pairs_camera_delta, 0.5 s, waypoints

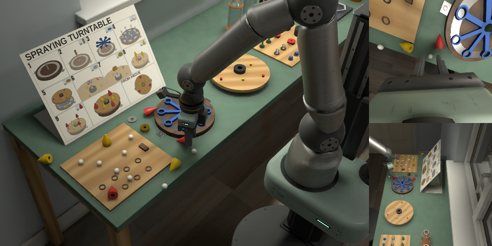R 18 42 1275, -1 72 69, 27 -67 69, 31. Camera 978, 1 -72 -69

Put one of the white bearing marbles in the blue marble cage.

position x=+11 y=+29 z=+22 rotation rx=+0.0 ry=+0.0 rz=+0.0
